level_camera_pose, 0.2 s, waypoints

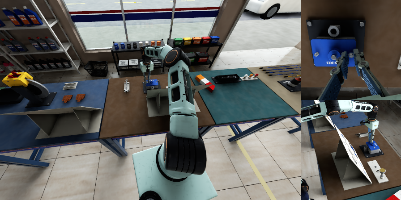R -30 648 720, -1 100 -1, -92 -1 -39, 15. Camera 727, 0 79 61, 100 0 0
R492662430499600499408499461015

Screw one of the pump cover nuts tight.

R492662430499600499408499461000
